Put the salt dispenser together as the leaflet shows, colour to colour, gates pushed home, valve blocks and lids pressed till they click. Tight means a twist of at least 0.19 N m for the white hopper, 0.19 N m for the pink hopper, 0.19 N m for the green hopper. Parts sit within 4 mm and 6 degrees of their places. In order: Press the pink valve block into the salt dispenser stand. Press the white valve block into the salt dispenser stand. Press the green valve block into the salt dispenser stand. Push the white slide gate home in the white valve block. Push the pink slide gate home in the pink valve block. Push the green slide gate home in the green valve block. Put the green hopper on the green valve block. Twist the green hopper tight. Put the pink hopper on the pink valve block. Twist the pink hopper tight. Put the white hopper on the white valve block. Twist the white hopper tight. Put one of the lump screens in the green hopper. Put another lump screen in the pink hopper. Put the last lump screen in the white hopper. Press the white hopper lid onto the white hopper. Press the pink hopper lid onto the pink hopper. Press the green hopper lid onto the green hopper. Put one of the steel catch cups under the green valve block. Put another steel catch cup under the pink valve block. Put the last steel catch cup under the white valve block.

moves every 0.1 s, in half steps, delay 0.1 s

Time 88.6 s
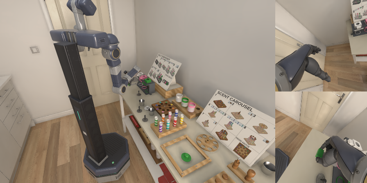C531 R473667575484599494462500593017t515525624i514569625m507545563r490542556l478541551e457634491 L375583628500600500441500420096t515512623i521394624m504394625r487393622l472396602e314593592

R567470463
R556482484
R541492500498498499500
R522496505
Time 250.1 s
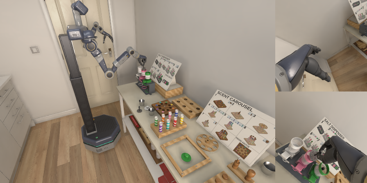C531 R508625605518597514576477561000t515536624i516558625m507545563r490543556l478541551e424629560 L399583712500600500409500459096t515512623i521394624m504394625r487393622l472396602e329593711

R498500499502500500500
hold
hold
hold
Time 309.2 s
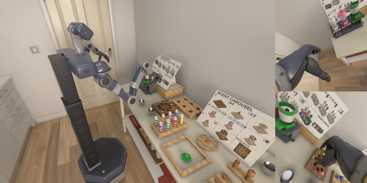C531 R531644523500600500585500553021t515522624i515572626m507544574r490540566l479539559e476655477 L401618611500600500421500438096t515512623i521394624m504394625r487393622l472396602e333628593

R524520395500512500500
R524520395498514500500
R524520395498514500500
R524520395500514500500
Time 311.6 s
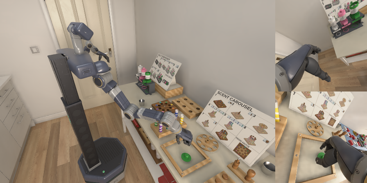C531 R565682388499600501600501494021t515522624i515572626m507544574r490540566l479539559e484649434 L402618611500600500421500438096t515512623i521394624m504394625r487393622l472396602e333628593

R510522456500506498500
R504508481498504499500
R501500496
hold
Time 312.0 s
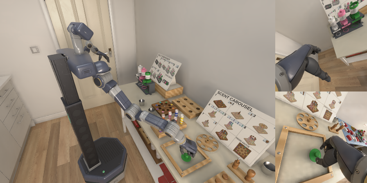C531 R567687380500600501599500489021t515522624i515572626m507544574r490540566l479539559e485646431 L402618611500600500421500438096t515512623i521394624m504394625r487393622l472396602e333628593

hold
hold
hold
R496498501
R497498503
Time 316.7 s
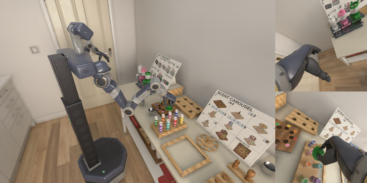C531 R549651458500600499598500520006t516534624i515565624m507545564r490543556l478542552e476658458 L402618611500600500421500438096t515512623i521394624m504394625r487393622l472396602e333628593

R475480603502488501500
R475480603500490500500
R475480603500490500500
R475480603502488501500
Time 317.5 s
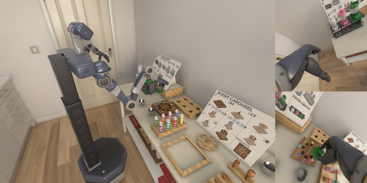C531 R538642505500600500593500536006t516534624i515565624m507545564r490543556l478542552e478655473 L402618611500600500421500438096t515512623i521394624m504394625r487393622l472396602e333628593

R477480602502488500500
R477480602500488500500
R475480603500488500500
R475480603502488500500
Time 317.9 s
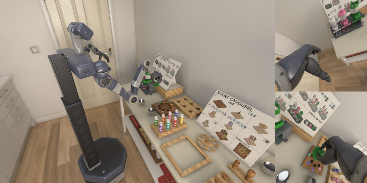C531 R533638529500600499589501545006t516534624i515565624m507545564r490543556l478542552e480649483 L401618611500600500421500438096t515512623i521394624m504394625r487393622l472396602e333628593

R475480601502488500500
R475478601502488500500
R475478603502488500500
R475480601502488500500
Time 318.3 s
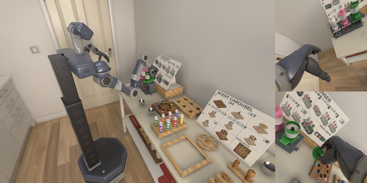C531 R527634552500600500585501553006t516534624i515565624m507545564r490543556l478542552e480641495 L401618611500600500421500438096t515512623i521394624m504394625r487393622l472396602e333628593

R477480600502488500500
R477480600502490500500
R476480598502490500500
R479486592502490500500
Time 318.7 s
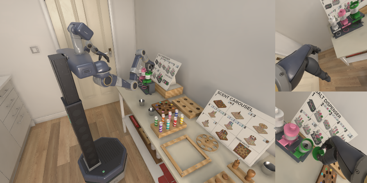C531 R522630575499600500580501560006t516534624i515565624m507545564r490543556l478542552e479631506 L401618611500600500421500438096t515512623i521394624m504394625r487393622l472396602e333628593

R486504561502492500500
R493520529
R498518507502498500500
hold
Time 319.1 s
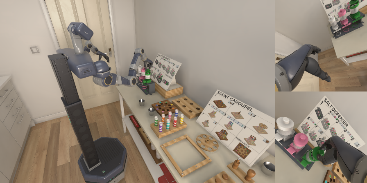C531 R519632585499600500578501563006t516534624i515565624m507545564r490543556l478542552e477628510 L401618611500600500421500438096t515512623i521394624m504394625r487393622l472396602e333627593

hold
hold
hold
hold
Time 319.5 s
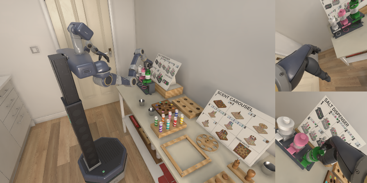C531 R519632585500600500578500563006t516534624i515565624m507545564r490543556l478542552e477628509 L401618611500600500421500438096t515512623i521394624m504394625r487393622l472396602e333628593

R501498494t500514495m500501499l500500499
hold
R501500494
hold
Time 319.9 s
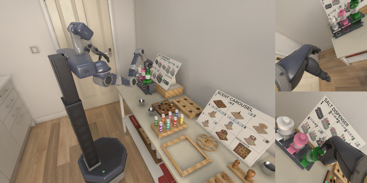C531 R520632584500600500578500563006t515534623i515565624m507546563r490543556l478542551e477628509 L401618611500600500421500438096t515512623i521394624m504394625r487393622l472396602e333628593

hold
R500498498
R498500499
R496504499498500499500
R496508499
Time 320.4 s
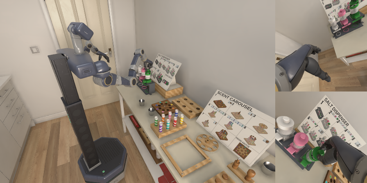C531 R519633584500600499578501563006t514534623i515565624m507546563r490543556l478542551e477628509 L401618611500600500421500438096t515512623i521394624m504394625r487393622l472396602e333628593

R498510499
R500514498
R500516498
R499514496
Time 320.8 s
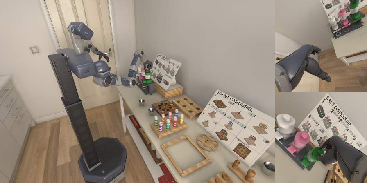C531 R519636585500600499578501563006t514534623i515565624m507546563r490543556l478542551e476630509 L401618611500600500421500438096t515512623i521394624m504394625r487393622l472396602e333628593

R499514496
R499516496
hold
R501516498
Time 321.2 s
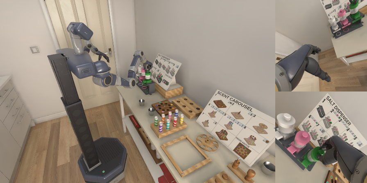C531 R519636585501600500578499563006t514535623i515566624m507546563r490543556l478542551e476631508 L401618611500600500421500438096t515512623i521394624m504394625r487393622l472396602e333628593

hold
hold
R499508496
R499502496
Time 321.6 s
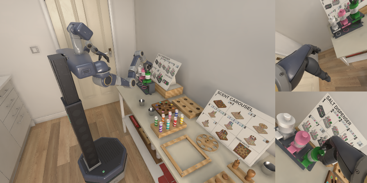C531 R519637585501600500578500563006t514534623i515565624m507546563r490543556l478542551e476630508 L401618611500600500421500438096t515512623i521394624m504394625r487393622l472396602e333628593

R500494498
R499490496
R499490496t503514496i502487497
hold
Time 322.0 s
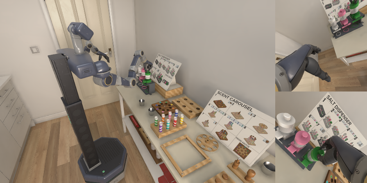C531 R519636585500600499578501563006t515534623i515565625m507546563r490543556l478542551e476630509 L402618611500600500421500438096t515512623i521394624m504394625r487393622l472396602e333628593

hold
Rt502516495i502485496
Rt502512496i502488497
Rt501504499i501496499
Rt500499500i500501500
Rt500498500i500502500
Rt500497500i500503500
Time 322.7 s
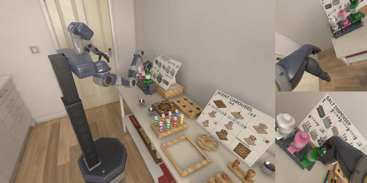C531 R519635585500600499578500563009t515532624i515567625m507546563r490543556l478542551e476630509 L401618611500600500421500438096t515512623i521394624m504394625r487393622l472396602e333627593

Rt500496500i500504500
Rt500492500i499505500m500499505r500498503l501499504
Rt500492500i499502500m500498507r500499503l500499503
Rm499498507r500498506l501498506
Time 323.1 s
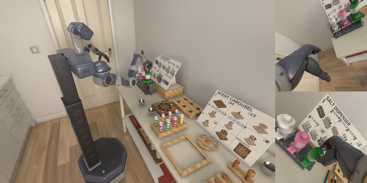C531 R519635585500600499578501563018t515525624i515572625m507544567r490542559l478541554e476629509 L401618611500600500421500438096t515512623i521394624m504394625r487393622l472396602e333628593

Rm499500506r500500504l500500503
R499496496m500500504r500500504l500500503
R502482500r500500502l500500502
R504470501m500500502r500500502
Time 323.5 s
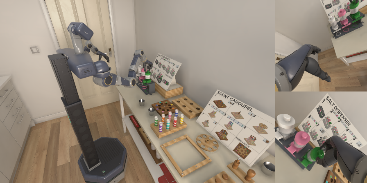C531 R519634585500600499578501563020t514522624i515572625m507543573r490541564l478540558e477628510 L401618611500600500421500438096t515512623i521394624m504394625r487393622l472396602e333628593

R502464500
R499464496r500499501l501500501
R499478496r500499501
hold
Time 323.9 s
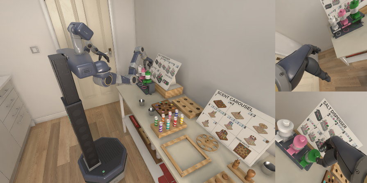C531 R520627585500600499578501563020t514522624i515572625m506543574r490541565l479540559e478624511 L401618611500600500421500438096t515512623i521394624m504394625r487393622l472396602e333628593

Rr500500501
hold
R499498496l500499500
B500497499
B500491498
B499484497
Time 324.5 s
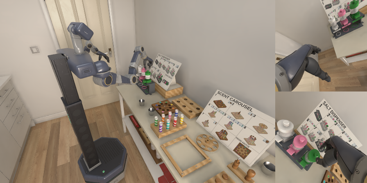C531 R520627585500600499578501563020t514522624i515572625m506543574r490541566l479539559e479624510 L402618611500600499421500438096t515512623i521394624m504394625r487393622l472396602e335627592

B499478496
B499472495
B498467494
B498461493
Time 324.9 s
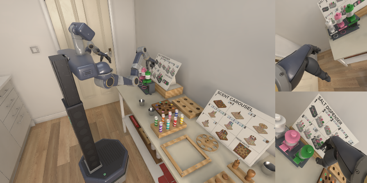C531 R528627574500600499579501562020t514522624i515572625m506543574r490541566l479539559e486624498 L410618601500600500420500439096t515512623i521394624m504394625r487393622l472396602e343627583

B498456492
B497451491
B497447490
B497442489
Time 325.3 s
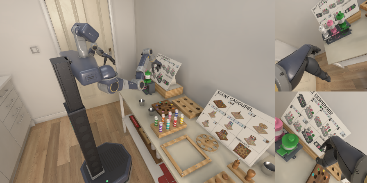C531 R542627554500600499580501560020t514522624i515572625m506543574r490541566l479539559e499624478 L425618584500600500419500441096t515512623i521394624m504394625r487393622l472396602e358627566

B497439488
B496436488
B496433488
B496431487
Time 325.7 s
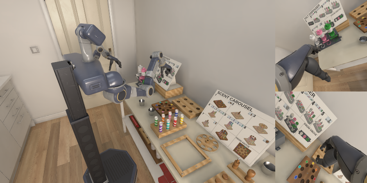C531 R560627525500600499582501557020t514522624i515572625m506543574r490541566l479539559e515624451 L444618560500600500417500444096t515512623i521394624m504394625r487393622l472396602e377627544

B496430487
B496429487
B496429487
B496429486
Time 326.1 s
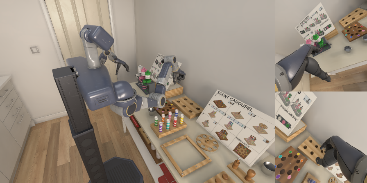C531 R579627492500600499584501553020t514522624i515572625m506543574r490541566l479539559e531624420 L465618532500600500415500448096t515512623i521394624m504394625r487393622l472396602e398627518

B496430487
B496431487
B496433487
B497436488
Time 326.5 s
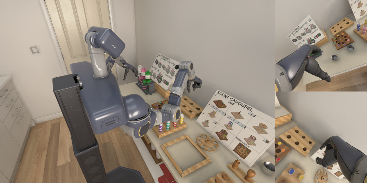C531 R597627458500600499587501550020t514522624i515572625m506543574r490541566l479539559e546624388 L485618503500600500413500451096t515512623i521394624m504394625r487393622l472396602e417628492

B497439489
B497442489
B497446490
B497450491
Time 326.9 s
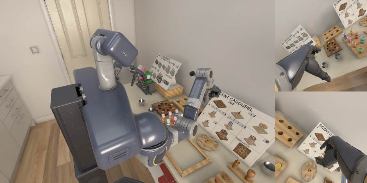C531 R612627429500600499588501547020t514522624i515572625m506543574r490541566l479539559e557624362 L501618477500600500411500455096t515512623i521394624m504394625r487393622l472396602e432628470

B498455492
B498461492
B498466493
B499471495
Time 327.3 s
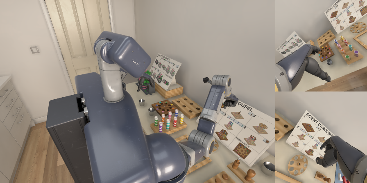C531 R621627407500600499590501545020t514522624i515572625m506543574r490541566l479539559e565624343 L512618458500600500410500457096t515512623i521394624m504394625r487393622l472396602e442628454

B499478496
B499484497
B499490498
hold
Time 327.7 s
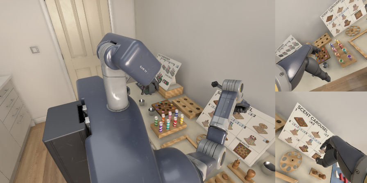C531 R626627397500600499590501544020t514522624i515572625m506543574r490541566l479539559e568624335 L517618449500600500409500458096t515512623i521394624m504394625r487393622l472396602e446628447

hold
hold
hold
hold
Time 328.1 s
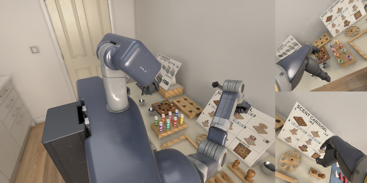C531 R625627397500600499590501544020t514522624i515572625m506543574r490541566l479539559e568624335 L516618450500600500409500458096t515512623i521394624m504394625r487393622l472396602e446628447

hold
R505508486506504501500t500491500i500509500
R513518478512508499500t500483500i500517500
R525530467520514499500t500484500
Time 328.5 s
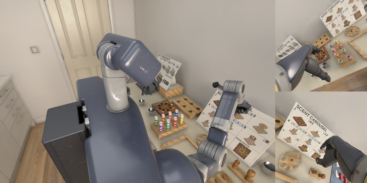C531 R626629396500600502591499542028t514517624i515577625m506543574r490541566l479539559e567627333 L516618449500600500409500458096t515512623i521394624m504394625r487393622l472396602e446627447

R533538457527518500500
R537546450531520499500
R537546450533522498500t501499500
R537548450531522501500
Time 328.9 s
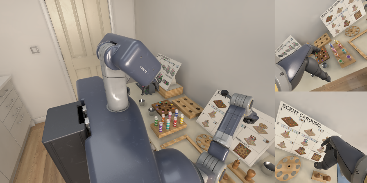C531 R634638388502597522596492528047t515504624i515589625m506543574r490541566l479539559e564640324 L517618449500600500409500458096t515512623i521394624m504394625r487393622l472396602e446628447

R538548452531522501500
R536548452533522498500
R535548450533520498500
R537548450531520499500
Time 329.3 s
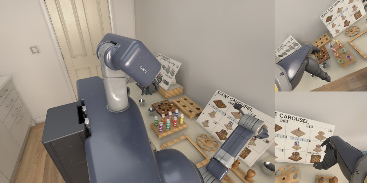C531 R643648378507589545599487509047t515504624i515589625m506543574r490541566l479539559e557651316 L516618450500600500409500458096t515512623i521394624m504394625r487393622l472396602e446628447

R536548452531522499500
R536550452531522499500
R536550452531522501500
R536550452533522500500
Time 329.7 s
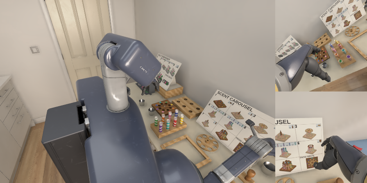C531 R652659369516576562599488490047t515504624i515589625m506543574r490541566l479539559e551657310 L516618449500600500409500458096t515512623i521394624m504394625r487393622l472396602e446628447

R536550452533522498500
R536550452531522499500
R536550454531522499500
R534554455531520499500
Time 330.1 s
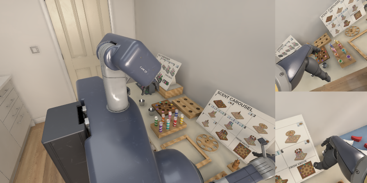C531 R661669359528559575595493471047t515504624i515589625m506543574r490541566l479539559e547660307 L516618449500600500409500458096t515512623i521394624m504394625r487393622l472396602e446628447

R531556458531520499500
R525546465524516498500
R517532477514510499500
R507516488506506501500
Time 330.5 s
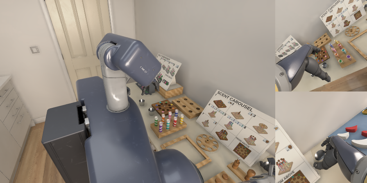C531 R668680352538543582591499458047t515504624i515589625m506543574r490541566l479539559e548660303 L517618449500600500409500458096t515512623i521394624m504394625r487393622l472396602e446628447

hold
hold
hold
R500498498
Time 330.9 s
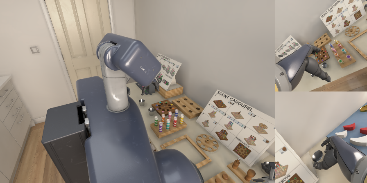C531 R668681351540542582590500456047t515504624i515589625m506543574r490541566l479539559e548660304 L516618449500600500409500458096t515512623i521394624m504394625r487393622l472396602e446628447

hold
R500504502
R502512508
R505518511
R506522515
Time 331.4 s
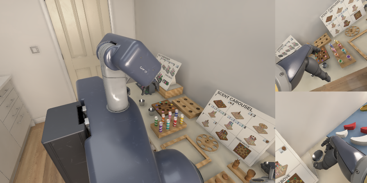C531 R669683352539542582590500456047t515504624i515589625m506543574r490541566l479539559e549660304 L516618449500600500409500458096t515512623i521394624m504394625r487393622l472396602e446628447

R506522515
R505518511
R503512505
hold
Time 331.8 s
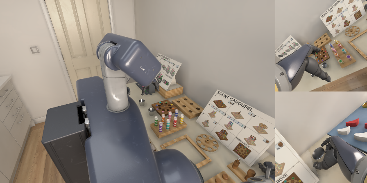C531 R670688356539542582590500456047t515504624i515589625m506543574r490541566l479539559e552658303 L517618449500600500409500458096t515512623i521394624m504394625r487393622l472396602e446628447

hold
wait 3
R498498500
hold
R498498500
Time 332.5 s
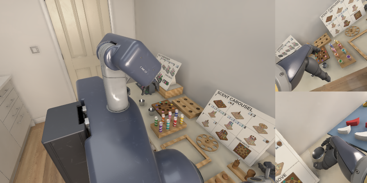C531 R671688356539542582590500456047t515504624i515589625m506543574r490541566l479539559e552658304 L517618449500600500409500458096t515512623i521394624m504394625r487393622l472396602e446628447

hold
hold
Rt500505500i501496500
Rt500506500i501495500
Ri500495500
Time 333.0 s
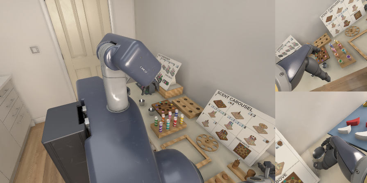C531 R671688356540542582590500456043t515507624i515586625m506543574r490541566l479539559e552658304 L517618449500600500409500458096t515512623i521394624m504394625r487393622l472396602e446628447

Rt500505500i500495500
Rt500504500i500495500
Rt500504500i500495500
Rt500504500i500495500
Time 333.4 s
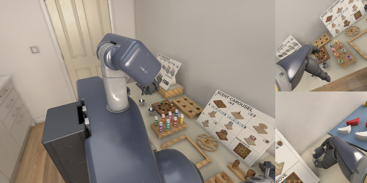C531 R671688356540542582590500456034t515513624i515580625m506543574r490541566l479539559e552658304 L517618449500600500409500458096t515512623i521394624m504394625r487393622l472396602e446628447

Rt500501500i500498500
Rt500506500i500494500m500500499r500500499l500501499
Rt500511499i501489499m500500497r500500497l501500497
R498496499t500513499i501487499l501500497
R498482499t501514498i502486498m500500497r500500497l501501497
R495466495502502500500t501515498m500500497r500500497l501500498
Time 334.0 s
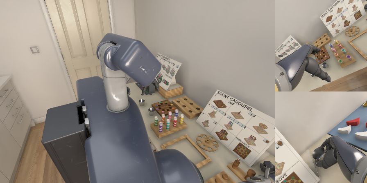C531 R671687356539542582590500456032t515514624i515578626m506543571r490540563l479539556e552658305 L517618449500600500409500458096t515512623i521394624m504394625r487393622l472396602e446628447

R483448479502508500500i501486498m500500497l500500498
R468436460500514500500m500500497r500500497l500500498
R458432446500520500500
R454434439500522500500m500500497r499500497l500501498
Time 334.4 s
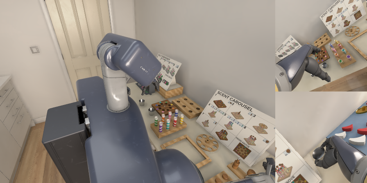C531 R665674349547542577585500448032t515514624i515578626m506544567r491540559l479540554e541662310 L516618449500600500409500458096t515512623i521394624m504394625r487393622l472396602e446628447

R454434437500522500500
R454432437500522500500m500500497r500501498l500501498
R454432439500522500500
R455434441502520500500
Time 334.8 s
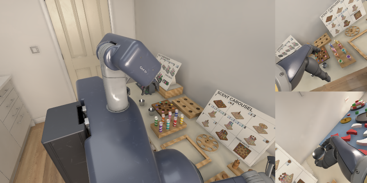C531 R655659334560543568575500434032t515514624i515578626m506544564r490541557l479541551e531664311 L517618449500600500409500458096t515512623i521394624m504394625r487393622l472396602e446628447

R455436443502520500500m500501499r499501499l500501499
R459438448500518500500
R468452460500514500500
R479468474500510500500r500502499
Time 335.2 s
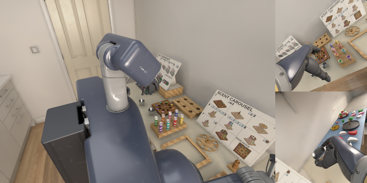C531 R647647323569542559565500424032t515514624i515578626m506544563r490542556l478542551e526666310 L516618449500600500409500458096t515512623i521394624m504394625r487393622l472396602e446628447

R490484486
hold
hold
hold
